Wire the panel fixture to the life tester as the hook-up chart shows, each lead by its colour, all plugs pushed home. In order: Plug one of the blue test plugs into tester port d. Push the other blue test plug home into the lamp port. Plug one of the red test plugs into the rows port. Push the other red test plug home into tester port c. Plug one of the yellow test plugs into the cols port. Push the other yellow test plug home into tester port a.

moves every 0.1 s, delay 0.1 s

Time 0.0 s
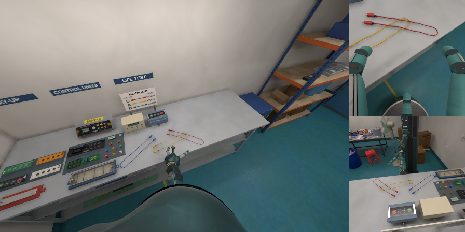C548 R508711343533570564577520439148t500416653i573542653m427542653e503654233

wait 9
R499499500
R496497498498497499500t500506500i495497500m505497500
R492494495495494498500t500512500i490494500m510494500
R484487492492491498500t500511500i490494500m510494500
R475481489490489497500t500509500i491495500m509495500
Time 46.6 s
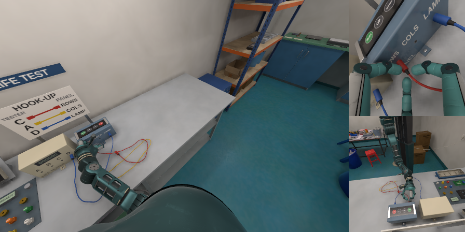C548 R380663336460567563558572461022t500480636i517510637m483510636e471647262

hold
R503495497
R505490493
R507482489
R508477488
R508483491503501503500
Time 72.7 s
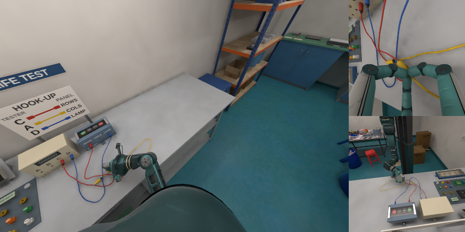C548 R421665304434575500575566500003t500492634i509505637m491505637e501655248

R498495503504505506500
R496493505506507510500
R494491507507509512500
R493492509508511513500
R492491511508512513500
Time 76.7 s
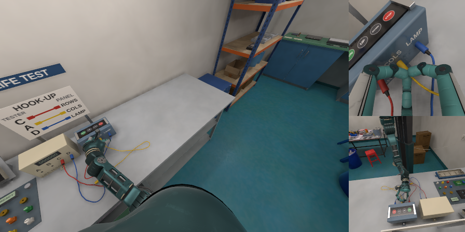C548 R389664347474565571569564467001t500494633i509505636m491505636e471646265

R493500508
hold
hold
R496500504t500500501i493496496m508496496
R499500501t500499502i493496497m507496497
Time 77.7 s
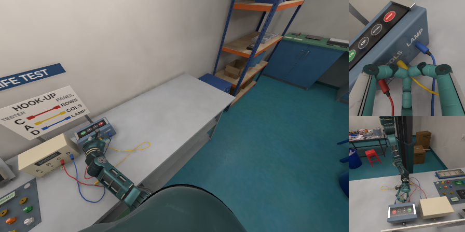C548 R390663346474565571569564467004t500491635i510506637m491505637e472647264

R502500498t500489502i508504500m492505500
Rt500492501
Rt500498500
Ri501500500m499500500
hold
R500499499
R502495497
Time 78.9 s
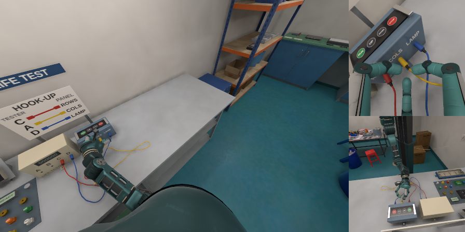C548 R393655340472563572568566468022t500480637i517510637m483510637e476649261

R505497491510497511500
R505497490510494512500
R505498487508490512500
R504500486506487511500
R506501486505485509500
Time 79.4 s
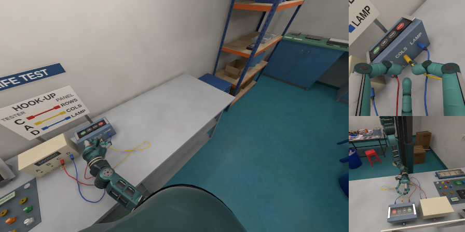C548 R395654335454546576556581485022t500480637i517510637m483510637e488653254

R507499488504484507500
R509498488504483507500
R509498487503482506500
R509499486501481503500
R508500485500481499500
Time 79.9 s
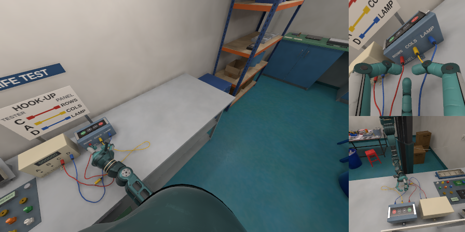C548 R398653327428534560547588507022t500480637i517510637m483510637e498655250

R508502484499482496500
R508503483498482494500
R508503483498483492500
R508503483497484490500
R508503484497484489500
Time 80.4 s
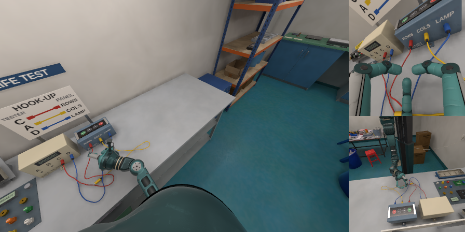C548 R402655317416545531552583522022t500480637i517510637m483510637e499655250

R508503484497484489500
R507504484496485488500
R506504484496486487500
R506504485497486487500
R506504485497486487500
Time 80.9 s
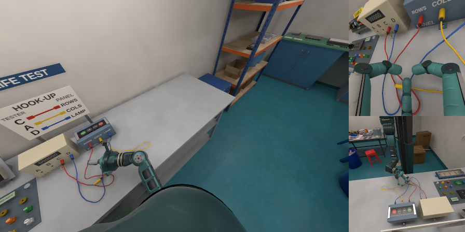C548 R406657308422562508561573531022t500480637i517510637m483510637e495654257

R506504486496487487500
R505505486496487487500
R503506487497487487500
R502507488497487486500
R501507489497487486500
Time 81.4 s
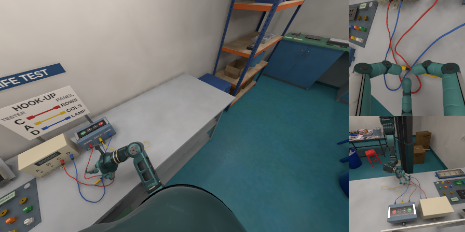C548 R409661300442580485569558544022t500480637i517510637m483510637e489651266

R500507491497487487500
R499506493497489488500
R498505495498491490500
R498504496499494493500
R498502497499496496500
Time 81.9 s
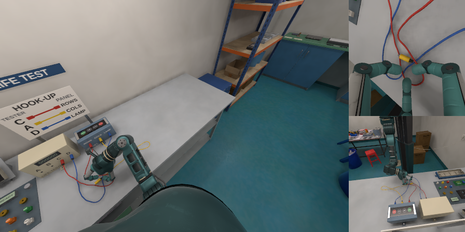C548 R409664296462588473570547554022t500480637i517510637m483510637e481647273

R499501499
hold
hold
hold
R491504495500498500500t500505500i496497500m504497500
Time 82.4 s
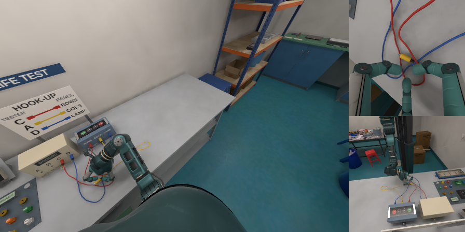C548 R409665295464589472570546555022t500481637i517510637m483510637e480646274

R482509491501496499500
R481511491501495499500t500505500i496497500m504497500
R486511494501495499500t500500499i499499499m501499499
R492510496500496500500t500502499i496498498m503498498
R495509497500497500500t500502500i498499500m502499500
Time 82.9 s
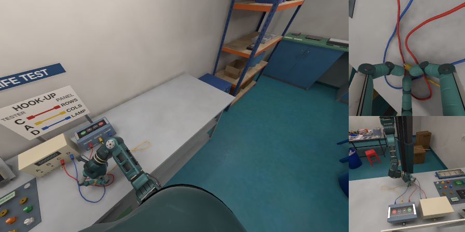C548 R402670292468590469566544561011t500486636i512507636m488507635e475645274

R497507499t500501499i498499499m502499499
R498506499t500502498i496498498m504498498
R497504497500501500500t500501500i500500501m501500500
R494503494500502500500t500502500i498499500m502499500
R490502492500503500500t500503499i497498499m503498499
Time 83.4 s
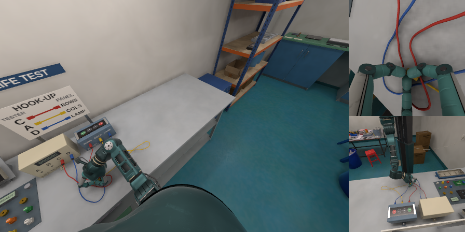C548 R399672291468590470566544561005t500488635i509505634m491505634e474645273

R489503491500503500500t500504498i496498498m504498498
R488502490500503500500t500499501i503502503m497502504
R489501490500503500500
R491500492
R493499494500502500500
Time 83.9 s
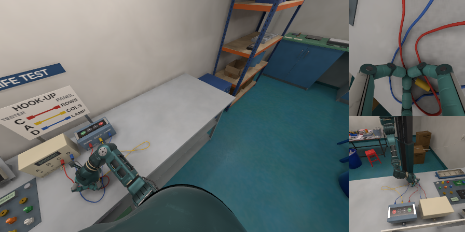C548 R394673286467590472569544558007t500488636i510506636m490506636e473645271

R496495497t500499501
R499491499t500497501i502501500m498501500
R503487503500498501500t500495501i504502500m496502500
R508486506499497501500t500496500
R512488509499497501500
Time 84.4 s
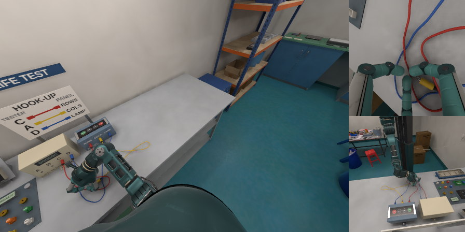C548 R395667287466589471568545559016t500484637i514508636m486508637e473645272

R514492510499497501500
R513495509
R510497507500499500500
R506499504
hold
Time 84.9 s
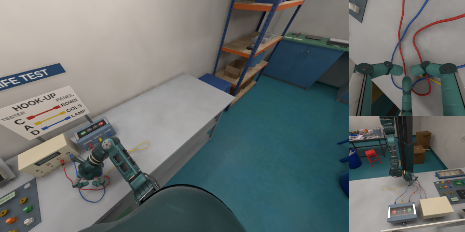C548 R400665290466589470566546560017t500483637i515508637m486508637e474644274

hold
hold
R500504501500497499500t500495500i504502500m496502500
R501508501501494499500
R501510501501493499500
R501510501501493499500
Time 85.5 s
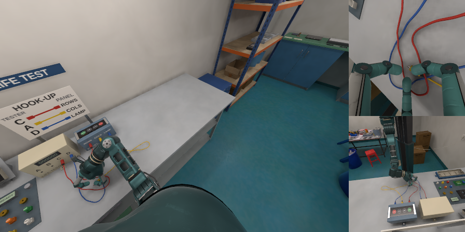C548 R400667291469590468563544564024t500479637i517510637m483510637e473643275

R501510501501494499500
R501510500501495499500
R500509500501497499500
R500507500
R500504500
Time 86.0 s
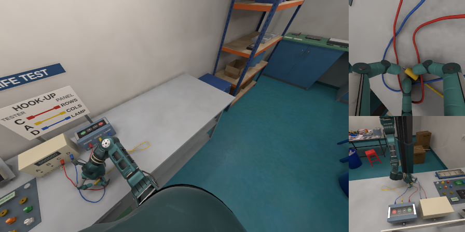C548 R401673291473591467558542570026t500478636i518510636m482510637e472642276

hold
hold
Rt500504500i498499500m503498500
R500501500t500506500i496498500m505497500
hold
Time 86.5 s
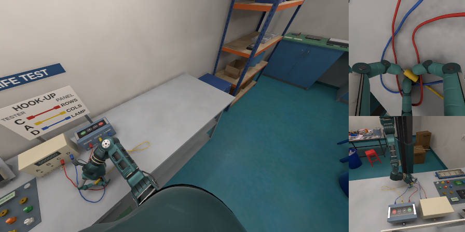C548 R401673291473591467558542570021t500482637i517510636m484509637e472642276

Rt500504500i496498500m504498499
Rt500500499i498499499m502499498
R500501500t500502498i496497497m505497496
Rt500504497i493496495m508496495
Ri493496496
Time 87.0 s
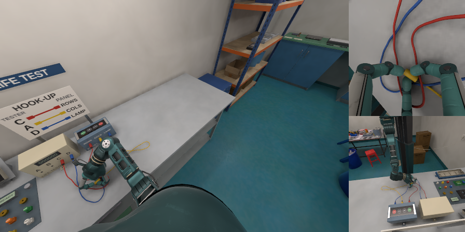C548 R401673291473591467558542570014t500485635i514508636m487508636e472642276

hold
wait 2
Rt500503499
R500499500
R500497500
R499494499m508496495
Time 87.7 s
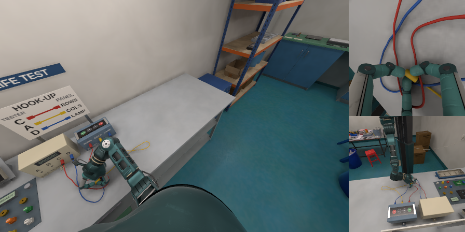C548 R401673291473591467558542570012t500487634i514508636m487507636e472642276

R498490498
R496487496i493496496
R493487493
R491488490
R493493493
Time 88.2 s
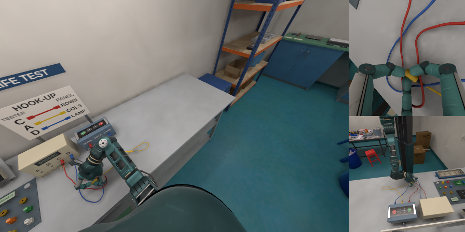C548 R398668289473591467558542570012t500487634i513508636m487507636e470642276

hold
R500500500
Rm507496496
Rt500502499
hold
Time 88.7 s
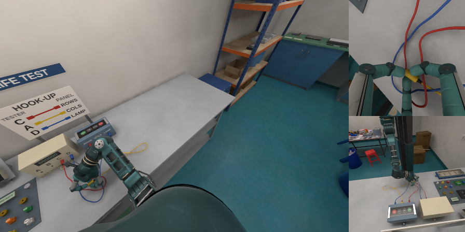C548 R397666287473591467558542570012t500487635i513508636m487507637e469641276

Ri494496496
Rt500502500m506496496
Ri495497497
R498499498t500501500
R492499490500502500500m505497496
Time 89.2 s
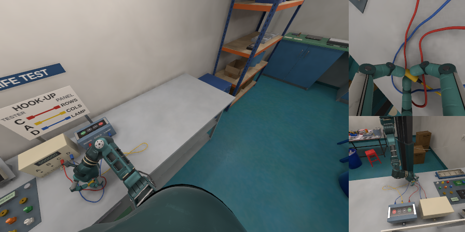C548 R397666287473591467558542570012t500487635i514508637m487507637e469641276

R485499481500504500500i496498497m504497497
R479500474500506500500i496498498m504498498
R476500471500507500500t500500501i497498498
R476501470500508500500m503498498
R477503471500509501500
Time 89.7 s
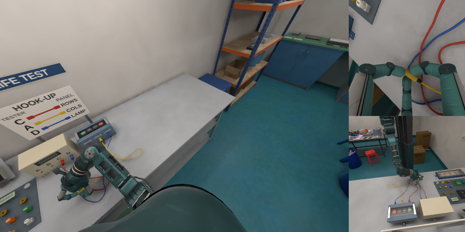C548 R386666274470591470565542563012t500487636i514508637m487507637e467643268

R479505474500510501500t500500499
R483508478500510500500i498499499m502499498
R487510483500509500500
R491510489500506501500m502499499
R495509494500503501500t500501500i497498498m504498498
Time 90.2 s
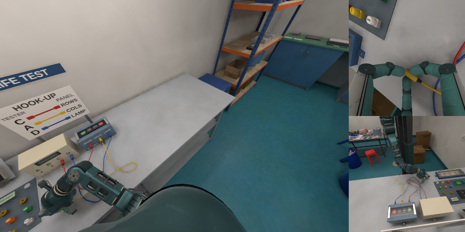C548 R378670265466591475574542553013t500487636i514508637m487507637e467645261

R498507497t500502499i496498497m505497497
R499505498
R500504499t500501500i497498498m503498498
Rt500499500i499499500m501499500
Ri501500500m499500500
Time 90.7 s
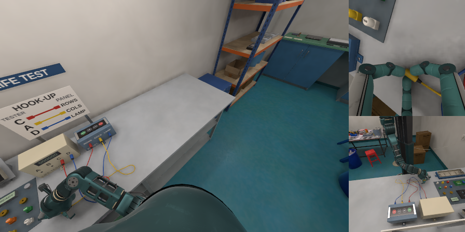C548 R377673263465591476574542551012t500487636i514508637m487507637e468646260

Rt500498500i501501500m498501500
Rt500497500i502501500m498501500
Rt500497500i503502500m497502500
Rt500494500i505503500m494503500
hold
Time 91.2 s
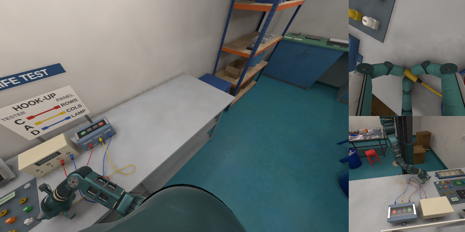C548 R377673263465591476574543551023t500481636i518510637m483510637e468646260

Rt500496501i502501500
Rm499500500
hold
R500498500m500500499
R501495500
R502491501
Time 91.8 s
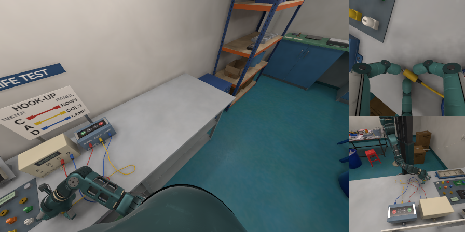C548 R377673263465590476574543551027t500479637i519511637m481511637e468646260

R504488503499500501500
R508486505499500502500
R514487508t500502500i498499500m502499501
R520490511499500501500t500502499i497498498m502499499
R521493512t500502500i498499500m502499500
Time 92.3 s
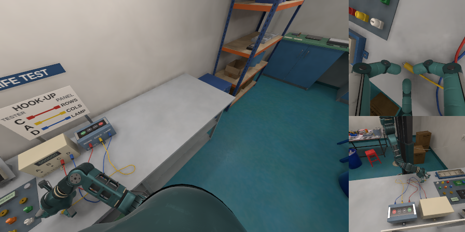C548 R382666266463589475573545551024t500480636i518510637m482510637e471647262

R513497508t500501499i497498498m502499498
R504499503t500503498i496497497m504497497
Rt500500501i500500501m500500501
Rt500499501i502501501
R499501499500500501500
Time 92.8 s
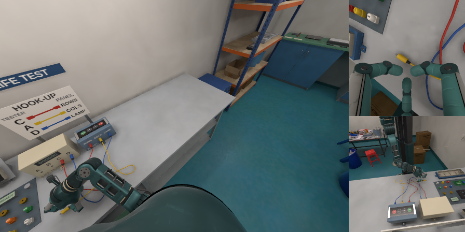C548 R386665268463589474573545551019t500482636i515509635m484509635e473648262

R495504497498498503500
R492508496496496504500
R490510496496496505500
R491511496496496505500
R494511497496496505500
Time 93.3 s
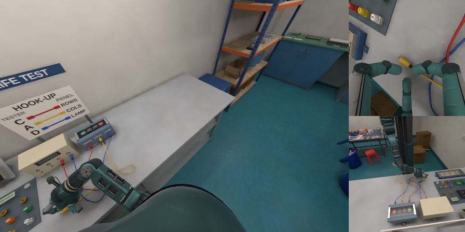C548 R382669266458585467567553552022t500480636i517510636m483510637e473647262

R496510498497496504500
R497508499498498503500
R498506499t500504500i497499500m503498500
Rt500505500i496498500m505497500
R500502499t500505500
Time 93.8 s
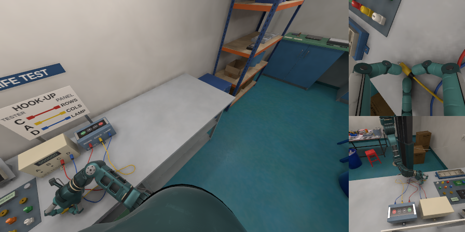C548 R380673266456582463563558552020t500482636i516509636m484509637e473647263

R500502500t500504500i496498500m505497500
Rt500504500i496498500m505497500
Rt500499500i500500501m501500499
Rt500500499i497498498m503498497
Rt500501498i495497496m505497495
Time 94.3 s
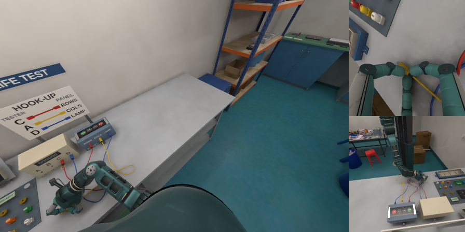C548 R380673266456582463563558553011t500486636i513507637m489506637e472647263

R500501499i496498497m504498497
Rt500503499i497498498m503498498
Ri496498497m504498498
R500500500i495497497
R500499500t500502500i494497496m505497497
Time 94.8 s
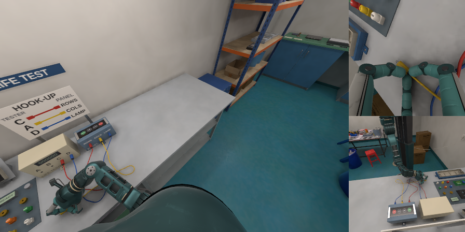C548 R380673265456582463563558553007t500489634i512507636m491505636e473647263

R500496500m506497496
R500492500i493496495
R500489500500501501500m506497495
R498488502499505504500t500503499m506496496
R496489503497510508500
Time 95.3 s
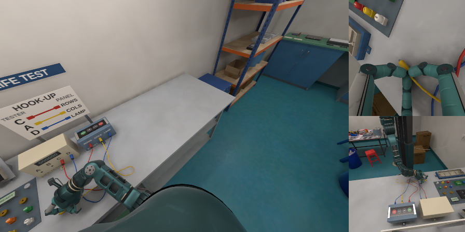C548 R380669266453581464563559550005t500489635i511506636m491505636e473648262

R492490505495513510500
R487490508495514511500t500502500
R483490510495515511500i494496496m507496496
R480490512495516511500t500501500
R478491513495517511500t500501500i493496496
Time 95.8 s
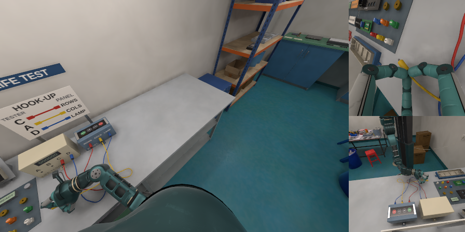C548 R372663271430566473560575528002t500493634i510506636m492505636e479650259

R477492514495517511500m507496495
R476494514495517509500t500502500
R476496515496517508500t500502499
R476497514496518507500i493496495m508496495
R477498514496519506500i492496495
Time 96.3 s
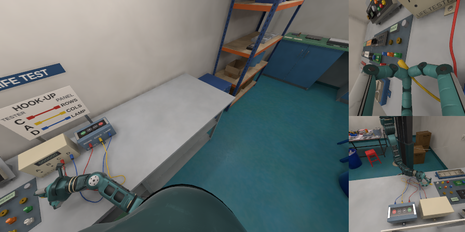C548 R359660279415552492552585503002t500493634i510506636m492505637e477650257

R478498514496519504500
R479498513495520502500
R481498511495520500500t500502499
R483499510496520499500
R485499510496519498500
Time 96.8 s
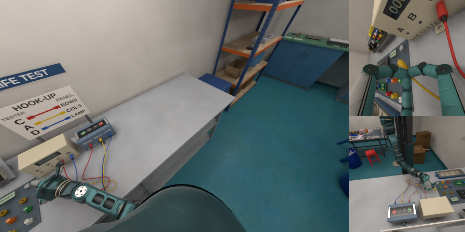C548 R349659286415550516547586481002t500493634i510506637m492505637e469647254

R487500509495519498500m508495494
R489502508494519497500
R490502507493518495500
R492503507491517494500
R495504506491516493500
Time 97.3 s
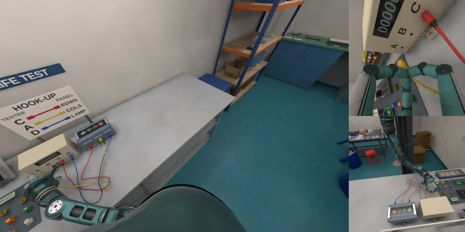C548 R343660291429559537541578454002t500493634i510506637m492505637e456641252

R497504505492514494500
R497503503493510495500
R498502503495507496500
R499501502497505497500
hold
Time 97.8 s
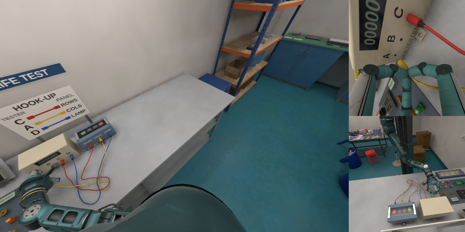C548 R342662293441569541538569439002t500493634i510506637m492505637e448635251

hold
hold
R498500502501498501500
R496501504502496502500
R495502505502497502500
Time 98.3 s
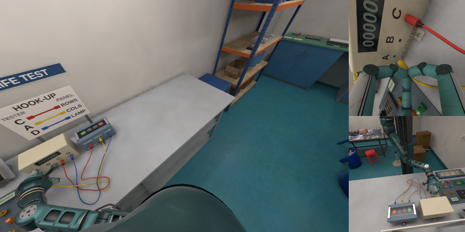C548 R341662294440569541538570439002t500493634i510506637m492505637e448635251

R495502504501498502500
R494502503
R495502502
R495501501
R496502501
